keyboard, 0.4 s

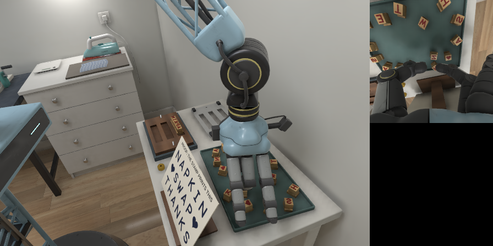R 87 435 382, -1 100 -3, 3 -3 -100, 19, tips 0 -22 158, 30 125 157, 0 20 160, -30 124 157. Base. Camera 502, -7 57 82, 99 12 0

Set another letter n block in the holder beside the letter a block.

> d3 f13 s5 e2
